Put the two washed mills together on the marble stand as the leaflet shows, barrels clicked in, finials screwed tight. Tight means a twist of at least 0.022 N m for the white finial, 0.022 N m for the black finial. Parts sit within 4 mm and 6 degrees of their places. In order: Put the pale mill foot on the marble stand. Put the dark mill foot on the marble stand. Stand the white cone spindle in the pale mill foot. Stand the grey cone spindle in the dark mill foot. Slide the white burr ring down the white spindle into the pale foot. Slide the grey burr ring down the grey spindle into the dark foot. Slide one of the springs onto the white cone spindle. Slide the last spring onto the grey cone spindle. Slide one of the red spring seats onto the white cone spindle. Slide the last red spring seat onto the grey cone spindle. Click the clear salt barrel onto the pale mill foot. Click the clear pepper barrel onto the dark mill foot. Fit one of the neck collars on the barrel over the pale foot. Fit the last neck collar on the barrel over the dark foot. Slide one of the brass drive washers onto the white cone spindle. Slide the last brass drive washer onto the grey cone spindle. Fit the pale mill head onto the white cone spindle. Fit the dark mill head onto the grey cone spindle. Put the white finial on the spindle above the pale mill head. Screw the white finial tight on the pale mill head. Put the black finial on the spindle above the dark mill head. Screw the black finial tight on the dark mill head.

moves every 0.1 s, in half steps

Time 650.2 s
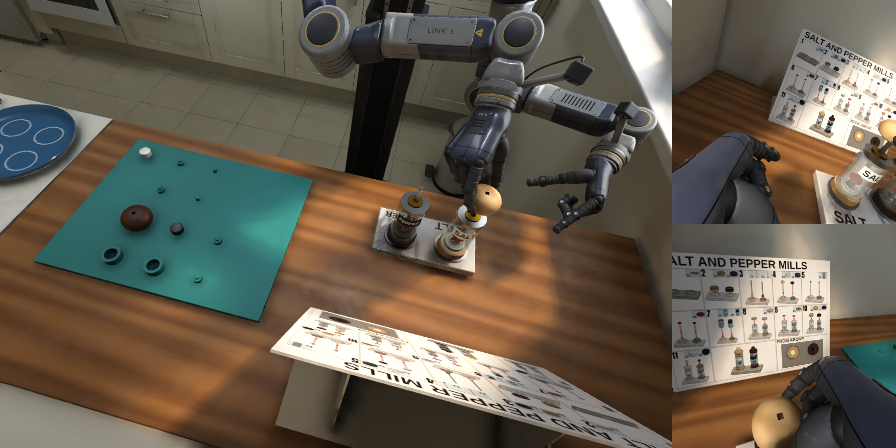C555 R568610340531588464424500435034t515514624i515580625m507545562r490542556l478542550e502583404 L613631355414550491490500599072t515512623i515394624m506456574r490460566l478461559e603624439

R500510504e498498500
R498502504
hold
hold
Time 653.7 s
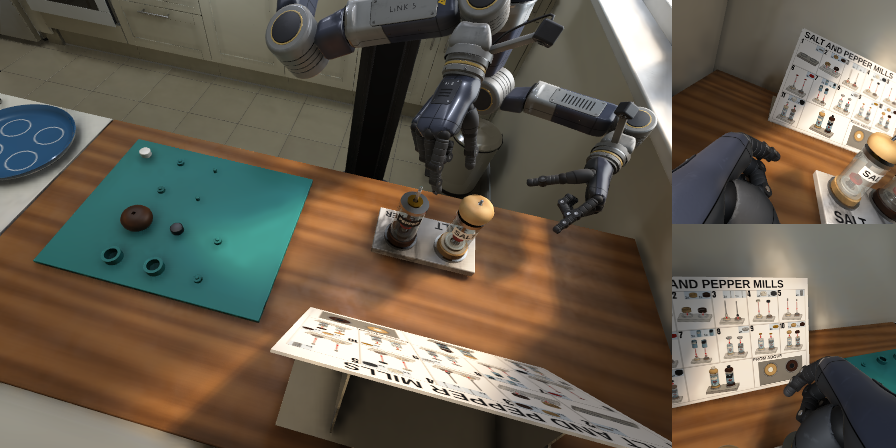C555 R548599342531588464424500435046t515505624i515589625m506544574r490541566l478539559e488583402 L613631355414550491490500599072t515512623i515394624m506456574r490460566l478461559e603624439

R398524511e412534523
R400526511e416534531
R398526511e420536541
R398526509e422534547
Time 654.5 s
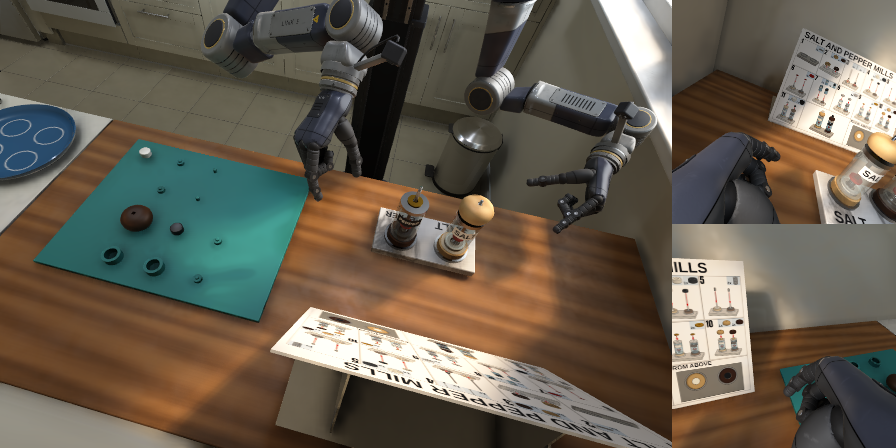C555 R504610345531588464424500435046t515505624i515589625m506544574r490541566l478539559e453598422 L613631355414550491490500599072t515512623i515394624m506456574r490460566l478461559e603624439

R398526509e449524570
R398524509e455520572
R398524511e463518572
R398526511e469516572
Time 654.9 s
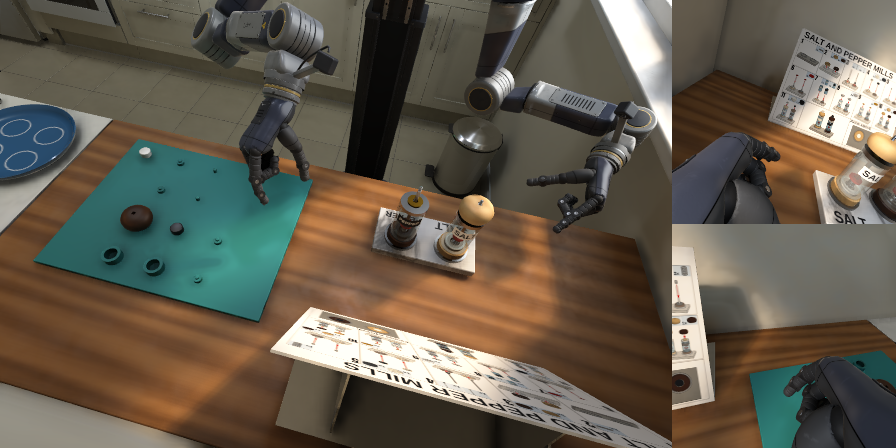C555 R481616347531588464424500435046t515505624i515589625m506544574r490541566l478539559e443603438 L613631355414550491490500599072t515512623i515394624m506456574r490460566l478461559e603624439

R398526509e476512568
R398524509e480508562
R398526511e482506556
R398526511e484502550
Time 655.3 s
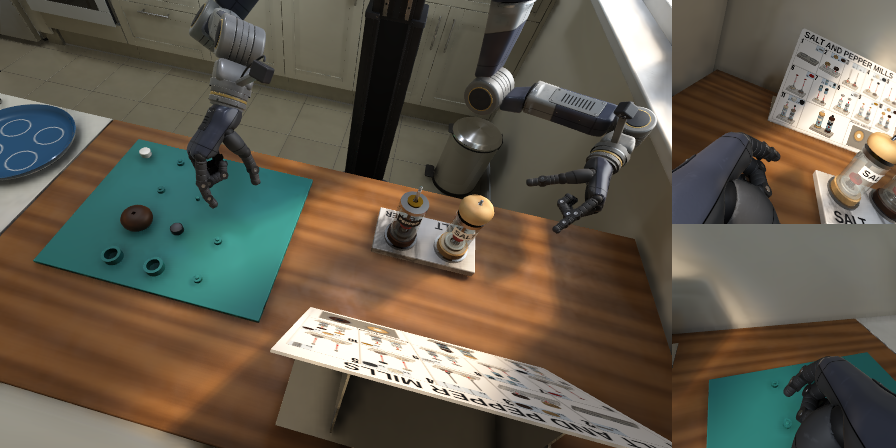C555 R459622348531588464424500435046t515505624i515589625m506544574r490541566l478539559e438605452 L613631355414550491490500599072t515512623i515394624m506456574r490460566l478461559e603624439

R398524509e486498544
R398522509e486494538
R398524511e486492532
R398526511e486490526
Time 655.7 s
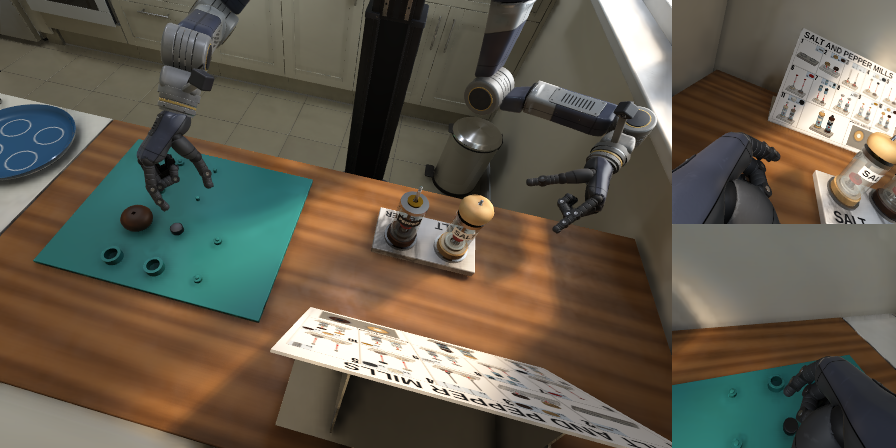C555 R437627350531588464424500435046t515505624i515589625m506544574r490541566l478539559e435604461 L613631355414550491490500599072t515512623i515394624m506456574r490460566l478461559e603624439

R398526509e484486518
R400526509e482484512
R406530509
R414534509
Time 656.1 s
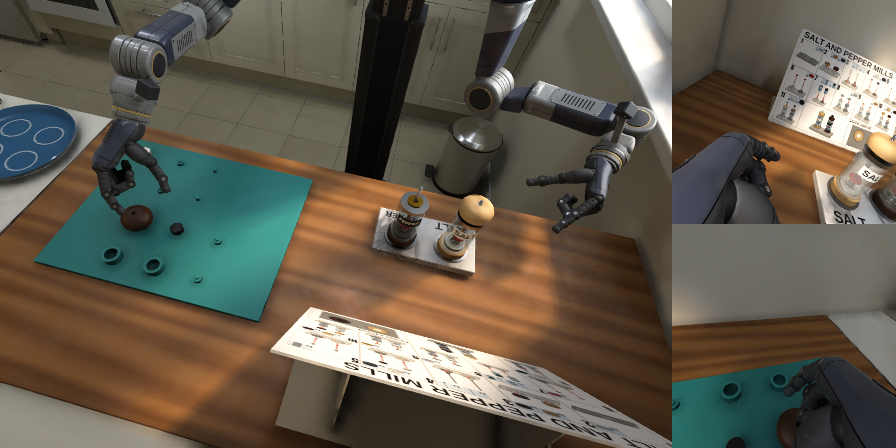C555 R415634351531588464424500435046t515505624i515589625m506544574r490541566l478539559e431601464 L612631355414550491490500599072t515512623i515394624m506456574r490460566l478461559e603624439

R438540508
R464540506
R486524504
R498506502
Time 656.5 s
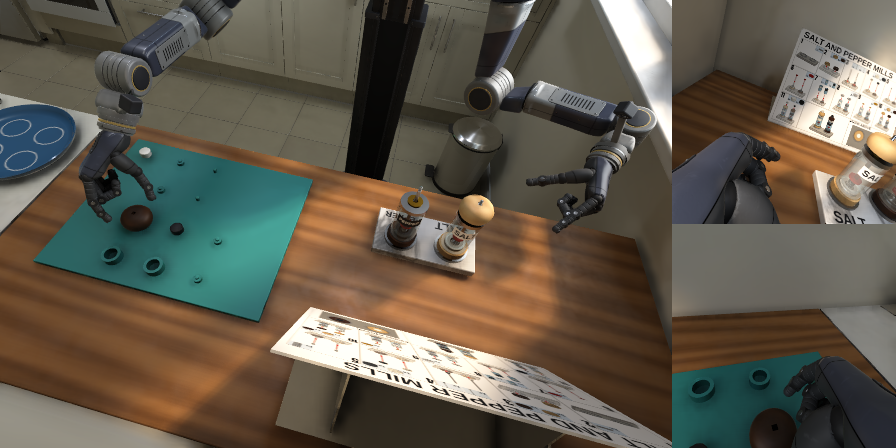C555 R408641352531588464424500435046t515505624i515589625m506544574r490541566l478539559e431601464 L612631355414550491490500599072t515512623i515394624m506456574r490460566l478461559e603624439

hold
hold
hold
hold
R504500500
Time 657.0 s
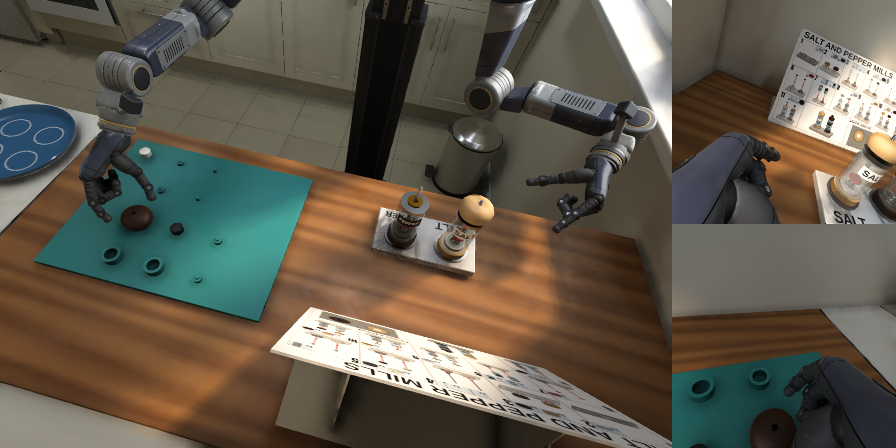C555 R408641352531588464424500435046t515505624i515589625m506544574r490541566l478539559e432601464 L612631355414550491490500599072t515512623i515394624m506456574r490460566l478461559e603624439

hold
hold
hold
R502514502
